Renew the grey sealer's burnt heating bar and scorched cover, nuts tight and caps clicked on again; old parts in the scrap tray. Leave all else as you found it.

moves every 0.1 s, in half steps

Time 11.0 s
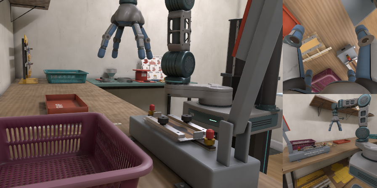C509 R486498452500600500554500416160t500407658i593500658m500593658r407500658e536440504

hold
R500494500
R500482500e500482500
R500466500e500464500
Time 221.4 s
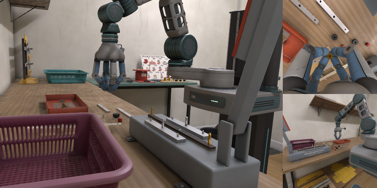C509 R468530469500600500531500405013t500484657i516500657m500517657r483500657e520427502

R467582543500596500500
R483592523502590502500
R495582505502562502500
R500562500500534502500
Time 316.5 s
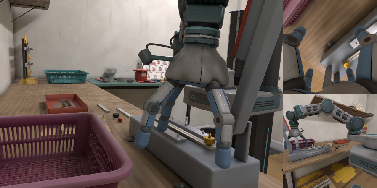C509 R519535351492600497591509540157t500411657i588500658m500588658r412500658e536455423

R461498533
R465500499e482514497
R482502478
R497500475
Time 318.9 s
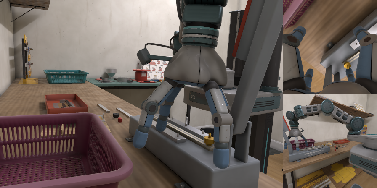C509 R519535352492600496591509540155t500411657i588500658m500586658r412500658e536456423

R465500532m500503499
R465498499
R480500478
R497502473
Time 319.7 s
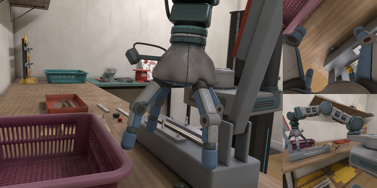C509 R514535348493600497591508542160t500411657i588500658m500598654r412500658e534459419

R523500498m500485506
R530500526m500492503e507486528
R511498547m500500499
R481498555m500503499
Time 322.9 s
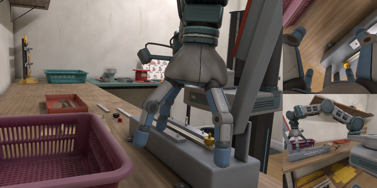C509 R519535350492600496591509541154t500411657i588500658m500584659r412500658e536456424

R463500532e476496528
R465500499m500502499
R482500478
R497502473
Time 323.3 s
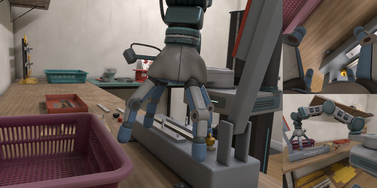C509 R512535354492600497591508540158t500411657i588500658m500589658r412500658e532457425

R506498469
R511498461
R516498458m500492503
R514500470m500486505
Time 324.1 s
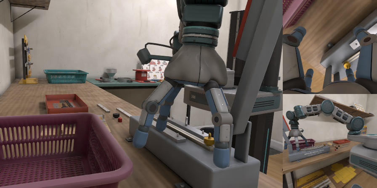C509 R519535352492600496591509541155t500411657i588500658m500585659r412500658e536456424

R465500532
R465498499e482514497
R482500478
R497502473
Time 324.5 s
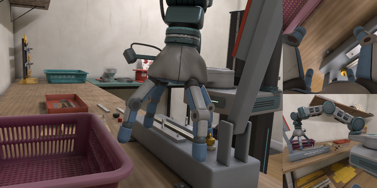C509 R512535354492600497591508540158t500411657i588500658m500589657r412500658e532457425

R506500469
R511498461
R512498460m500491503
R512500472m500486505
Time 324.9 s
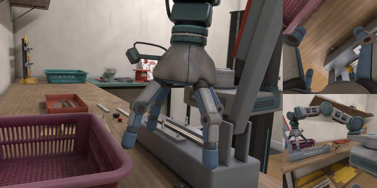C509 R514535349492600497590508542160t500411657i588500658m500599653r412500658e534460419

R522500500m500486505
R532500526
R511498547m500500501
R482500553m500503499
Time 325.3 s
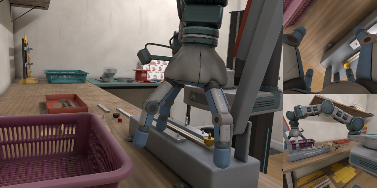C509 R519535352492600496591509541154t500411657i588500658m500585659r412500658e536457424

R463500532
R465500501
R482500478
R497500473
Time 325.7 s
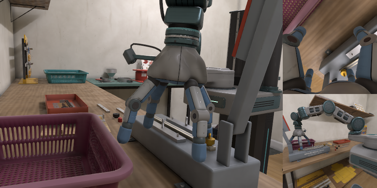C509 R512535354492600497591508541158t500411657i588500658m500589657r412500658e532456425

R506498469
R511498461
R515496456m500493503
R514500468m500486506e513522476
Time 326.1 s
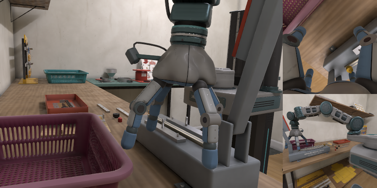C509 R515535348492600497590508542160t500411657i588500658m500598654r412500658e534459419

R522502500m500486506e510506502
R534500523m500493503
R524498521m500500499
Rm500503499
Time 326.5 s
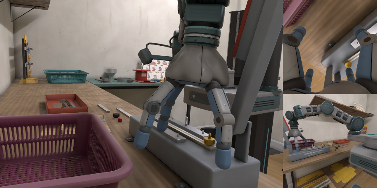C509 R520535350492600496591509540155t500411657i588500658m500585659r412500658e536458422

R502502500
Rm500502499
R497498506
R484498528
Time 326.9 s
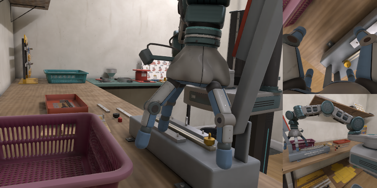C509 R520535350492600496591509540158t500411657i588500658m500588658r412500658e536458422

R471498547
R463498532
R465500499
R484502477
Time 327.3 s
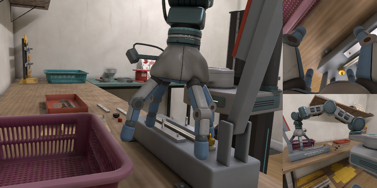C509 R513535355492600496591509540158t500411657i588500658m500588657r412500658e532456427

R497500473
R506498471
R510498461
R512498460m500492504
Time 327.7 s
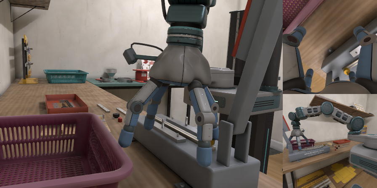C509 R513535350492600497590508542160t500411657i588500658m500599653r412500658e533459421

R514502470m500486506
R523502498m500485506
R532500526m500489504
R511498549m500499500e495478548
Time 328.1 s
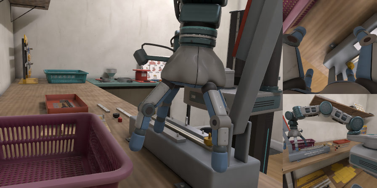C509 R517535348492600497591508541155t500411657i588500658m500586659r412500658e536458421

R481498555m500503499e480484549
R463500532m500505498e478492530
R465500499
R482500478
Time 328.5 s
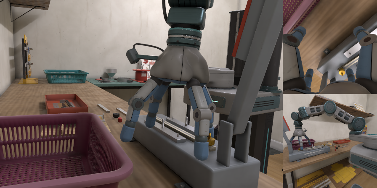C509 R513535356492600496591509540157t500411657i588500658m500587658r412500658e532457427

R497500473
R506498469m500499500
R511498461m500496501
R511500461m500491503
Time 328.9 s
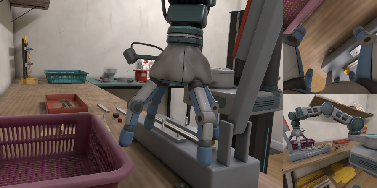C509 R513535350493600497590508542160t500411657i588500658m500599653r412500658e533459421

R514502470m500486506
R523502498m500485506
R530500526m500492503
R511498549m500499500
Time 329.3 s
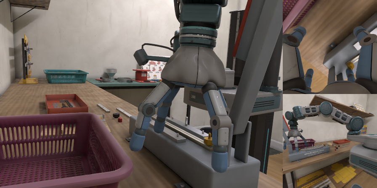C509 R518535349492600497591509541154t500411657i588500658m500585659r412500658e536459421

R482498553m500503499e482480553
R464500530
R465500499m500503499
R482502478
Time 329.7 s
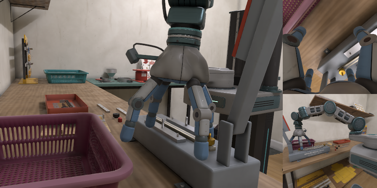C509 R513535355492600496591509540157t500411657i588500658m500587658r412500658e532457427

R497500473
R506498471
R511498461m500497501
R519496455
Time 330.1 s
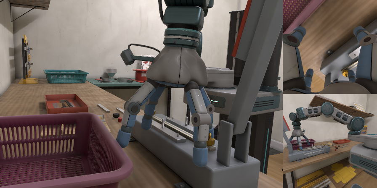C509 R512536352492600498590507544160t500411657i588500658m500595655r412500658e533459422

R525494454m500491503
R532498484m500483506
R533502521m500488504
R522496525m500498501
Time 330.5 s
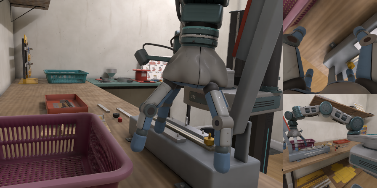C509 R519535349492600497591509541155t500411657i588500658m500586658r412500658e536459420

Rm500502500
R500502500m500504499
hold
hold
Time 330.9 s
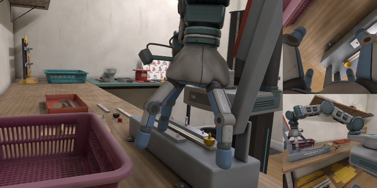C509 R520535350492600496591509540157t500411657i588500658m500588658r412500658e536458422

hold
R506488509499514494500t500512500i489500500m500489500r511500500
R513476519496528489500e482494529
R512476523496528489500t500511500i489500500m500489500r511500500
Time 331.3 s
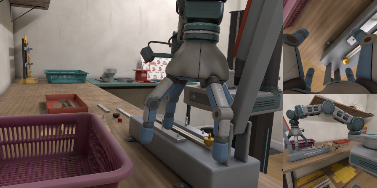C509 R521533351495600496595506531140t500421658i581500658m500581658r420500658e535457425

R512484523498522489500t500511499i490500499m500490499r510500499
R513492519500518490500t500511500i490500500m500490500r511500500
R511492518500518490500t500512500i489500500m500489500r511500500
R510492520500520490500t500513500i488500500m500488500r512500500
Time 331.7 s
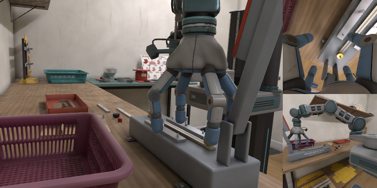C509 R524530356501600495599500515116t500434657i569500658m500569658r432500658e532455430

R512494521500518492500t500512500i489500500m500489500r511500500
R513494519500518492500t500512500i489500500m500489500r511500500
R515498515500518490500t500512500i489500500m500488500r512500500
R516500511500518490500t500512500i488500500m500488500r512500500
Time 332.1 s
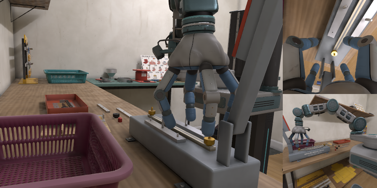C509 R527529360507600494600493501087t500449658i556500658m500556658r445500658e530452434

R517504505500518492500t500512500i488500500m500488500r512500500
R517506497500516492500t500512500i488500500m500487500r512500500
R517510495502516492500t500512500i487500500m500487500r513500500
R513514494501512494500t500512500i487500500m500487500r513500500
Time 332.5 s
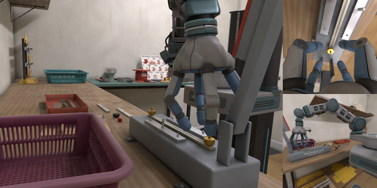C509 R531530360512599493599488488057t500465658i542500658m500541658r459500658e530451434

R509516496501508496500t500512500i487500500m500487500r513500500
R505518497t500505500i487500500m500487500r513500500
R500522498t500505500i494500500m500494500r506500500
R500522500i494500500m500494500r506500500
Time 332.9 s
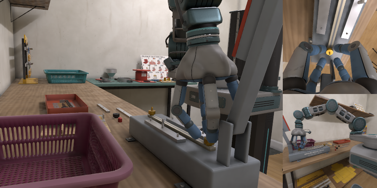C509 R532534359513599493598486485033t500475658i527500658m500527658r474500658e530452432

R500520502t500503499i496500498m500496498r504500498
Rt500506497i489500496m500489496r510500496
Rt500499500i498500500m500498500r501500500
R500500500t500498501i500500501
